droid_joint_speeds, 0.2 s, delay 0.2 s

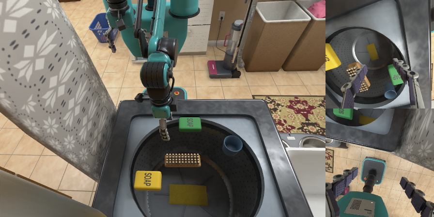R joints -18 14 135 0 90 18, 431 -52 230, 0 0 -100, 0 -100 0, 116. L joints -8 62 129 -5 90 -87, 696 104 74, 1 8 -100, -100 9 0, 77. Torso joints 341. Camera 1040 142 629, -61 -9 -79, -5 100 -7

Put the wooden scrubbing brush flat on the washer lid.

[0.00, 0.00, 0.00, 0.00, 0.00, 0.00, 0.00, 0.05, 0.31, -0.28, -0.34, -0.17, -0.43, 0.19, 0.000]
